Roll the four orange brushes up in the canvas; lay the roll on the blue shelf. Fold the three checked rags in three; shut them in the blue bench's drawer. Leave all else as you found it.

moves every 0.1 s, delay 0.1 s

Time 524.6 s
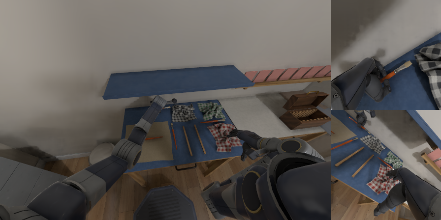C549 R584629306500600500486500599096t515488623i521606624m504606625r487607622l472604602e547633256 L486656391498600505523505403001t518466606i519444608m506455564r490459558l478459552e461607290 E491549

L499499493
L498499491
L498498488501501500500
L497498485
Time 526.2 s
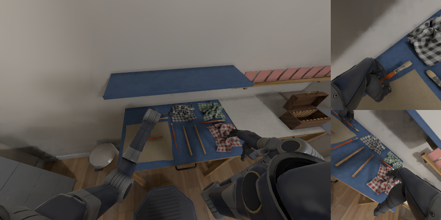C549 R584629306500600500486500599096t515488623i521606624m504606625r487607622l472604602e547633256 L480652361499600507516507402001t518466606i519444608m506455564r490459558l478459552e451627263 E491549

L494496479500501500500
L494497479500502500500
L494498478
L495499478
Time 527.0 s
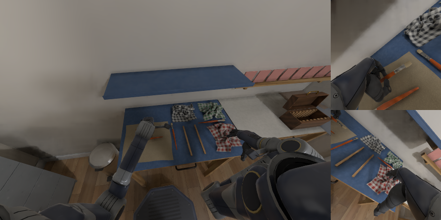C549 R584629306500600500486500599096t515488623i521606624m504606625r487607622l472604602e547633256 L476651343499600507513508401001t518466606i519444608m506455564r490459558l478459552e446632247 E491549

L497500477
L497500478
L497500478
L496501478
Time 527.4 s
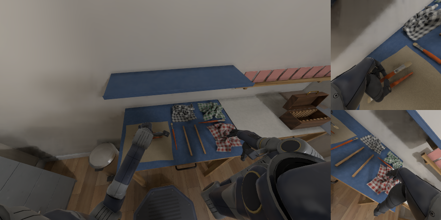C549 R584629306500600500486500599096t515488623i521606624m504606625r487607622l472604602e547633256 L474651333499600507513508401001t518466606i519444608m506455564r490459558l478459552e444633238 E491549

L496504481
L497506486
L498509491
L499511495
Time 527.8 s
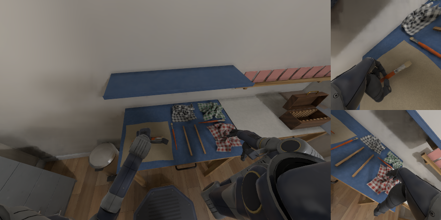C549 R584628306500600500486500599096t515488623i521606624m504606625r487607622l472604602e547633257 L473653326499600507513508401001t518466606i519444608m506455564r490459558l478459552e442633231 E491549

L499511498
L499509499
L499506499
L499503498
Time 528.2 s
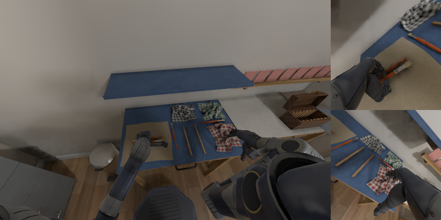C549 R584629306500600500486500599096t515488623i521606624m504606625r487607622l472604602e547633257 L473658325499600507513507401001t518466606i519444608m506455564r490459558l478459552e441632229 E491549

hold
hold
hold
Lt499499500i500502499
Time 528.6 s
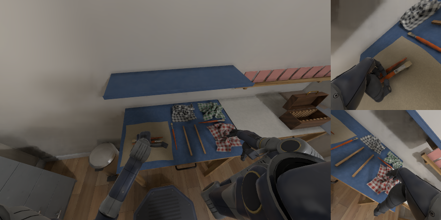C549 R584629306500600500486500599096t515488623i521606624m504606625r487607622l472604602e547633257 L473658325499600508513508401001t518466606i519444608m506455564r490459558l478459552e441632229 E491549

Lt500499500i500500501
Lt500502500i500498500
Lt501503501i500497500
Lt501504501i500496500
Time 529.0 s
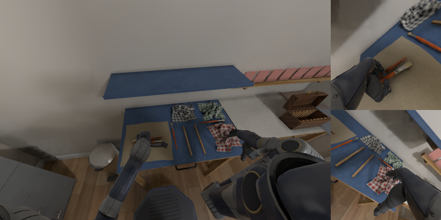C549 R584629306500600500486500599096t515488623i521606624m504606625r487607622l472604602e547633257 L473658325499600508513508401003t518467606i519442608m506455564r490459558l478459552e441632229 E491549

Lt500504500i499494500m500501502r500500502l500500502
Lt500501499i499493500m500501505r500501504l500500503
Lt499500499i498494500m500501507r500500504l500500503
Lm500500506r500500504l500500503
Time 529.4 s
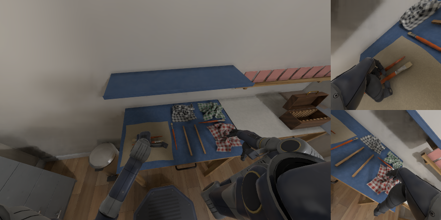C549 R584629306500600500486500599096t515488623i521606624m504606625r487607622l472604602e547633257 L473658325499600507513507401009t518471606i518436607m506456568r490459561l478459555e441632229 E491549

Lm500500505l501502503
Lr500500502l501502503
Li500501500r500500502
Li500502500
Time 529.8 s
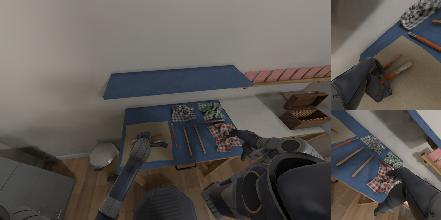C549 R584628306500600500486500599096t515488623i521606624m504606625r487607622l472604602e547633257 L473658325499600507513507401010t517470606i517433607m506457574r490459564l479461558e441632229 E491549

Lr500501501l500500501
Li500502500r500501501
hold
hold
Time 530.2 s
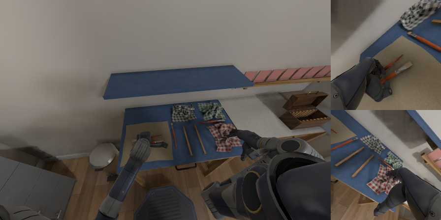C549 R584628306500600500486500599096t515488623i521606624m504606625r487607622l472604602e547633257 L473658325499600507513507401009t517470606i518435608m507457574r490460566l478461560e441632229 E491549

L500495499
L500491499
L500489499
L500489499
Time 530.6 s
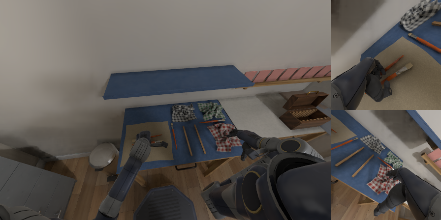C549 R584629306500600500486500599096t515488623i521606624m504606625r487607622l472604602e547633257 L473656325499600507513507401009t517470606i518436608m507457574r490460566l478461560e441633230 E491549

L499489499
L499490499
hold
L500498500
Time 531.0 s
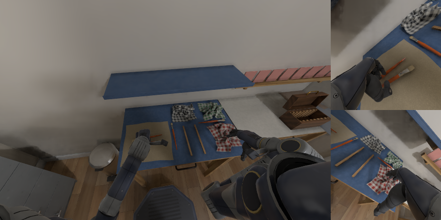C549 R584629306500600500486500599096t515488623i521606624m504606625r487607622l472604602e547633257 L473651325499600507513507401009t517470606i518436608m507457574r490460566l478461560e442633231 E491549

hold
L500500499
hold
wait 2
L501499500500501500500
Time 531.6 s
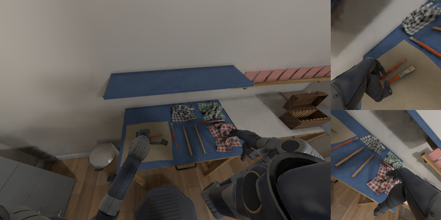C549 R584629306500600500486500599096t515488623i521606624m504606625r487607622l472604602e547633257 L473651325499600507513507401009t517470606i518436608m507457574r490460566l478461560e442633232 E491549

L502499500500503500500
L503499500500505500500
L504499501500506500500
L506498502499508500500
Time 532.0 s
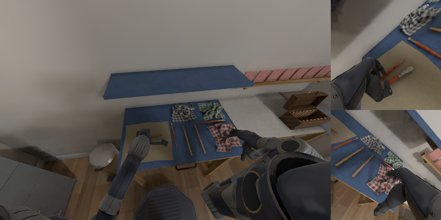C549 R584629306500600500486500599096t515488623i521606624m504606625r487607622l472604602e547633257 L474651325499600507508507401009t517470606i518436608m507457574r490460566l478461560e442633232 E491549

L508498503499510500500
L510498503500512500500
L511498503500513500500
L511498503500513500500
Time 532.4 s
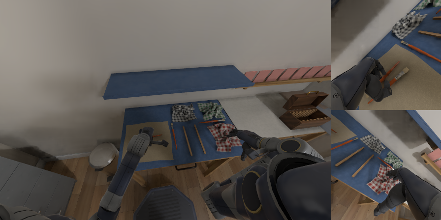C549 R584629306500600500486500599096t515488623i521606624m504606625r487607622l472604602e547633256 L478651327500600506494506400009t517470606i518436608m507457574r490460566l478461560e443633234 E491549

L511498503499514500500
L511498504499514500500
L511498504500514500500
L512498503500514500500
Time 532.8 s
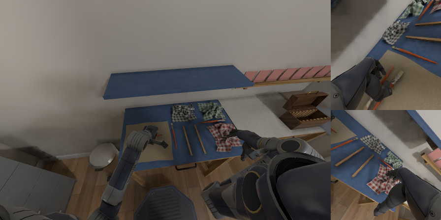C549 R584629306500600500486500599096t515488623i521606624m504606625r487607622l472604602e547633257 L483650329501600505473505404009t517470606i518436608m507457574r490460566l478461560e444633238 E491549

L512498503499513500500
L511497504499513499500
L511498504499514499500
L511499504500514500500
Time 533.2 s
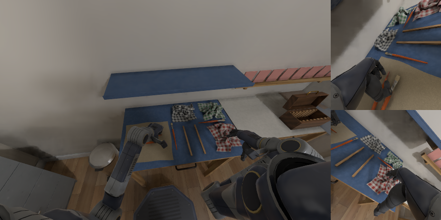C549 R584629306500600500486500599096t515488623i521606624m504606625r487607622l472604602e547633256 L489649331502600503451504413009t517470606i518436608m507457574r490460566l478461560e445632245 E491549

L511499504500514500500
L511501503500514500500
L512501504500514500500
L512500505500513501500
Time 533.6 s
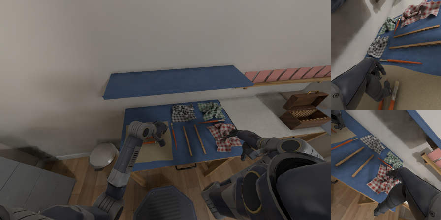C549 R584629306500600500486500599096t515488623i521606624m504606625r487607622l472604602e547633256 L494650333502600502433503426009t517470606i518436608m507457574r490460566l478461560e446631251 E491549

L511500505500513501500
L511501504500514500500
L511501504499514500500
L511500504499514500500
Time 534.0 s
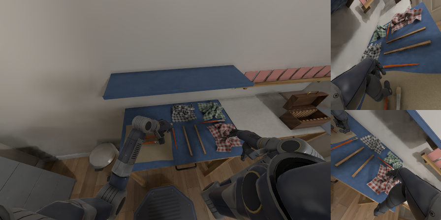C549 R584629306500600500486500599096t515488623i521606624m504606625r487607622l472604602e547633256 L500650335501600501419502442009t517470606i518436608m507457574r490460566l478461560e448629258 E491549

L511500504500514500500
L511501504500513500500
L511501504500513500500
L512500504500514500500
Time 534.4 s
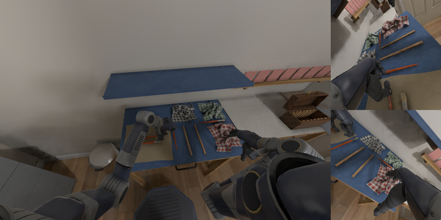C549 R584629306500600500486500599096t515488623i521606624m504606625r487607622l472604602e547633256 L505651338501600500408501460009t517470606i518436608m507457574r490460566l478461560e449626266 E491549

L511500504500514500500
L510501504500513500500
L508502504500510500500
L506503502500507500500
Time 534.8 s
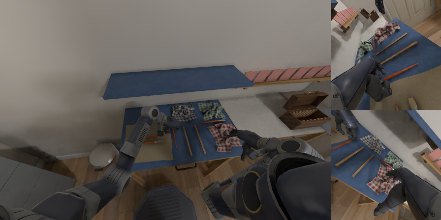C549 R584629306500600500486500599096t515488623i521606624m504606625r487607622l472604602e547633256 L509651339500600500402500478009t517470606i518436608m507457574r490460566l478461560e451623272 E491549

L504505500500505500500
L502507500
L500505500500501500500
L499503499
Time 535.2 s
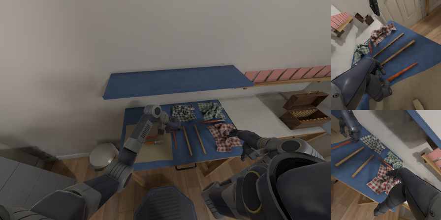C549 R584629306500600500486500599096t515488623i521606624m504606625r487607622l472604602e547633256 L511654340500600500401500486009t517470606i518436608m507457574r490460566l478461560e452622275 E491549

hold
L499501499
hold
hold
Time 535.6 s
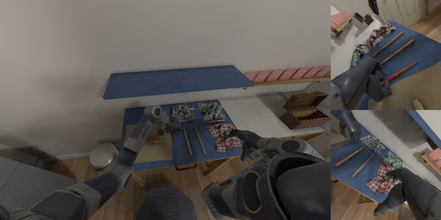C549 R584629306500600500486500599096t515488623i521606624m504606625r487607622l472604602e547633256 L511655341500600500401500487009t517470606i518436608m507457574r490460566l478461560e452622274 E491549

hold
L500501499
L500503499
L500505499
L500506500
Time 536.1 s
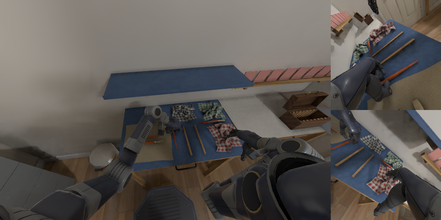C549 R584629306500600500486500599096t515488623i521606624m504606625r487607622l472604602e547633256 L512656341500600500401500487009t517470606i518436608m507457574r490460566l478461560e452622274 E491549

L501506500
L501506500
L500505500
L499503500
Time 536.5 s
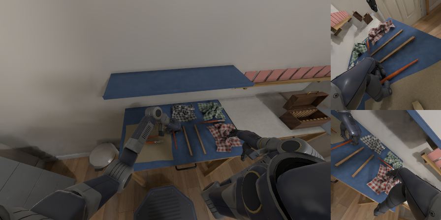C549 R584629306500600500486500599096t515488623i521606624m504606625r487607622l472604602e547633256 L512659341500600499401500487009t517470606i518436608m507457574r490460566l478461560e452622274 E491549

L499501499
hold
hold
Lt500497500i500504500
Lt500496500
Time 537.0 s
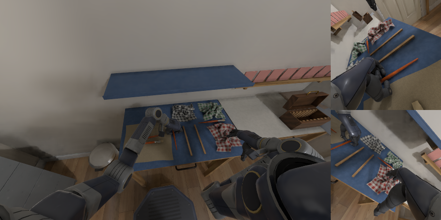C549 R584629306500600500486500599096t515488623i521606624m504606625r487607622l472604602e547633256 L512660341500600500401500487009t517470606i518436607m507457574r490460566l478461560e452622274 E491549

Li500505500
Lt500497500i500505500
hold
Lt500498500i500504500
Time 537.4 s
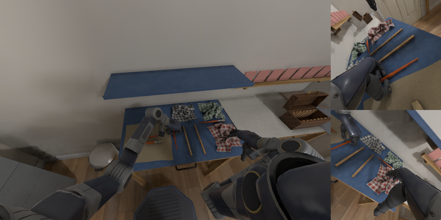C549 R584629306500600500486500599096t515488623i521606624m504606625r487607622l472604602e547633256 L512660341500600500401500487001t517466606i518442608m507457574r490460566l478461560e452622274 E491549

Lt500502500i500501500
Lt501499499i501502499m500500499r500500498l501500499
Lt501498498i501503498m500500497r500500497l501500497
Lt500496498
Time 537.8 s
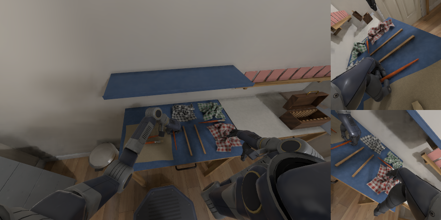C549 R584629306500600500486500599096t515488623i521606624m504606625r487607622l472604602e547633256 L512660341500600500401500487001t518466606i519443607m507457573r490460565l479461559e452622274 E491549

L500500499i500503499m500500497r500500497l501500497
Lt500497499m500500497r500500497
Lm500500497l501500498
Lm500500497r500500497l500500498
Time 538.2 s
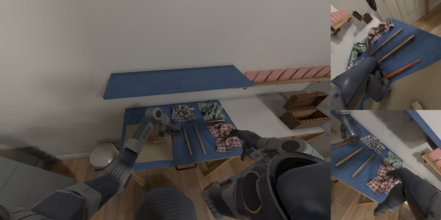C549 R584629306500600500486500599096t515488623i521606624m504606625r487607622l472604602e547633256 L512660341500600500401500487000t517465606i519444607m507456569r490460561l479461556e452622274 E491549

Lm500500497l500499498
L499499499
L499496499m500499498r500499499l500499499
L499492499
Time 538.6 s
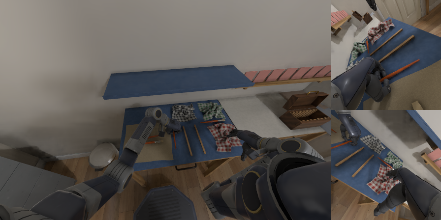C549 R584629306500600500486500599096t515488623i521606624m504606625r487607622l472604602e547633256 L512660341500600500401500487000t517465606i519444607m507456566r490460559l479460553e452622274 E491549

L500490500
L500490499t501496499i501504499r500499499l500499499
L499490499
L499491499
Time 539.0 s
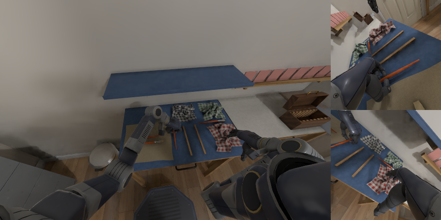C549 R584629306500600500486500599096t515488623i521606624m504606625r487607622l472604602e547633256 L512656341500600500401500487000t518465606i519444608m507455565r490459558l478459552e452621275 E491549

L499494499r499499499
hold
hold
hold
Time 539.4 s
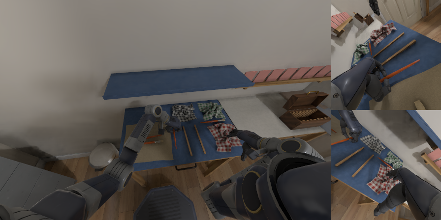C549 R584629306500600500486500599096t515488623i521606624m504606625r487607622l472604602e547633256 L512654341500600500401500487000t518465606i519444608m507455565r490458557l478459552e452621275 E491549

hold
L499499498500499500500
L498498497500497500500
L496498497500495500500
L495497496501494500500
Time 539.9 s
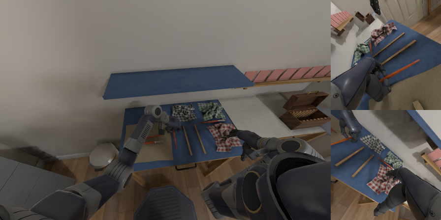C549 R584629306500600500486500599096t515488623i521606624m504606625r487607622l472604602e547633256 L512654340500600499401500484000t518465606i519444608m507455565r489458557l478459552e452622274 E491549

L494496495500493500500
L493496494500492500500
L492496494500491500500
L491495493500489500500
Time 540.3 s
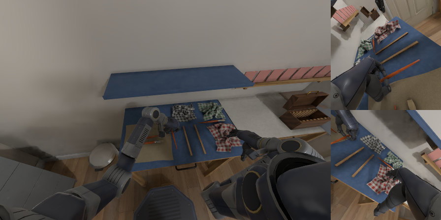C549 R584629306500600500486500599096t515488623i521606624m504606625r487607622l472604602e547633256 L509652339500600500404500472000t518465606i519444608m507455565r489458557l478459552e450624270 E491549

L490495493500488500500
L490495492500488500500
L489496492500488500500
L488498493501487500500
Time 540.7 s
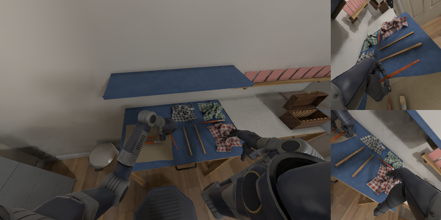C549 R584629306500600500486500599096t515488623i521606624m504606625r487607622l472604602e547633256 L504650335500600500412500453000t518465606i519444608m507455565r489458557l478459552e449628262 E491549

L487499493501487500500
L487499492500488500500
L487500492500488500500
L487500493501488500500
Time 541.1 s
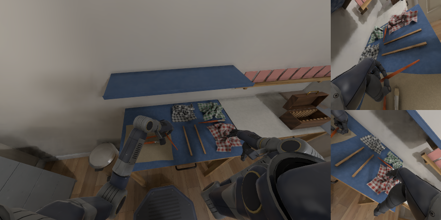C549 R584629306500600500486500599096t515488623i521606624m504606625r487607622l472604602e547633256 L499650333500600501421500438000t518465606i519444608m507455565r489458557l478459552e447630256 E491549

L487500493501488500500
L487500492500487499500
L487500492500487499500
L487500493501488500500
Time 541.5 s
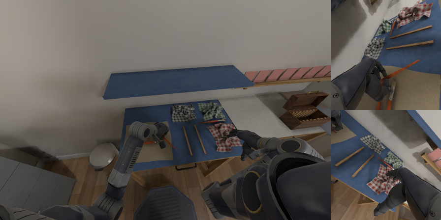C549 R584629306500600500486500599096t515488623i521606624m504606625r487607622l472604602e547633256 L493650330501600501435502424000t518465606i519444608m507455565r489458557l478459552e446632248 E491549

L487500493501488500500
L487500492500487500500
L487500492500487500500
L487500493501488500500
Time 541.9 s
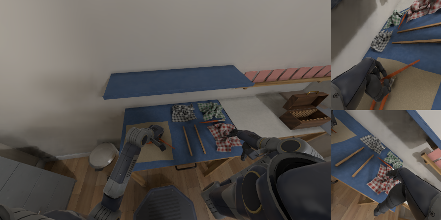C549 R584629306500600500486500599096t515488623i521606624m504606625r487607622l472604602e547633256 L487650327501600502453503412000t518465606i519444608m507455565r489458557l478459552e444633240 E491549

L487500493501488500500
L487500493500488500500
L487500492500488500500
L487500492501487500500
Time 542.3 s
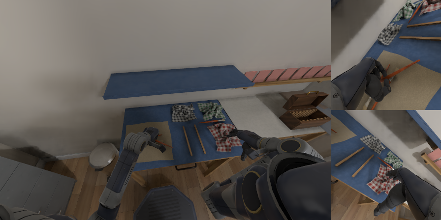C549 R584629306500600500486500599096t515488623i521606624m504606625r487607622l472604602e547633256 L481650324501600503471503404000t518465606i519444608m507455565r489458557l478459552e443633234 E491549

L487500493501487500500
L487500493500488500500
L487500492500488500500
L487500492501487500500
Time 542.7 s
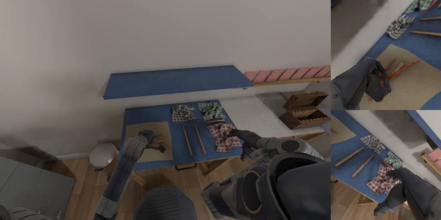C549 R584629306500600500486500599096t515488623i521606624m504606625r487607622l472604602e547633257 L476650322501600504488504401000t518465606i519444608m507455565r489458557l478459552e442633230 E491549

L487500493501487500500
L488501493500488500500
L489502493500490500500
L491505495500492501500
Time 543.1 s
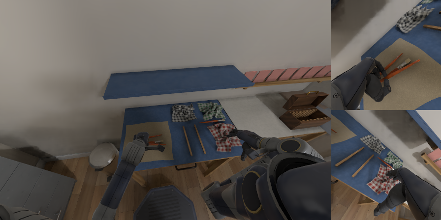C549 R584629306500600500486500599096t515488623i521606624m504606625r487607622l472604602e547633257 L470651318500600505509505400000t518465606i519444608m507455565r489458557l478459552e440632225 E491549

L494509496500495501500
L497511497500498500500
L498511497
L498510498
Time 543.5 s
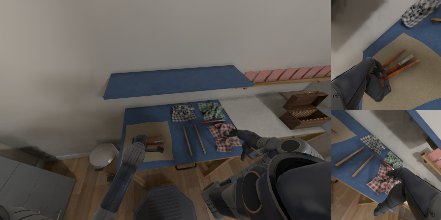C549 R584629306500600500486500599096t515488623i521606624m504606625r487607622l472604602e547633257 L468656317499600505513505401000t518465606i519444608m507455565r489458557l478459552e440631222 E491549

L499508499
L499505499
hold
L500502498
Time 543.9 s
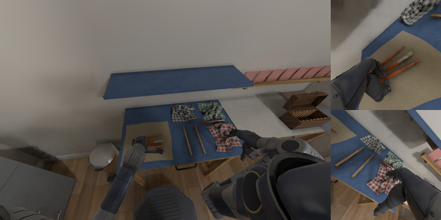C549 R584629307500600500486500599096t515488623i521606624m504606625r487607622l472604602e547633257 L468658317499600505513505401000t518465606i519445608m507455565r489458557l478459552e439631221 E491549

hold
hold
Lt501497499i500503498
Lt500499500i500501500
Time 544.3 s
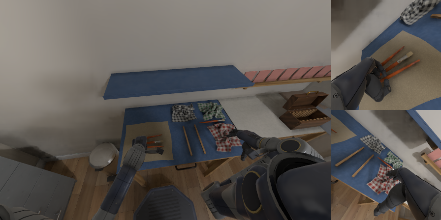C549 R584629307500600500486500599096t515488623i521606624m504606625r487607622l472604602e547633257 L468658317499600506513506401000t518465606i519445608m507455565r489458557l478459552e439631220 E491549

Lt500501500i500499500
Lt500502500i500498500
Lt500504501i500496500
Lt500504499i500495500
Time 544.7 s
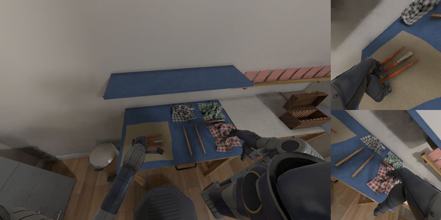C549 R584629306500600500486500599096t515488623i521606624m504606625r487607622l472604602e547633257 L468658317499600506513506401003t518468607i519443607m507455565r489458557l478459552e439631220 E491549

Lt500501499
Li500497501
hold
hold
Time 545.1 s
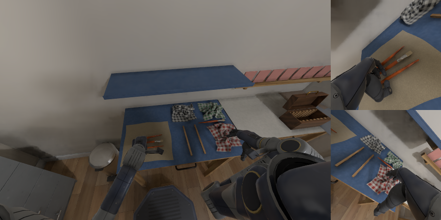C549 R584629306500600500486500599096t515488623i521606624m504606625r487607622l472604602e547633257 L468658317499600505513505401006t518469606i519439607m507455565r489458557l478459552e439631220 E491549

Li499499501
hold
L499498499
L499493499
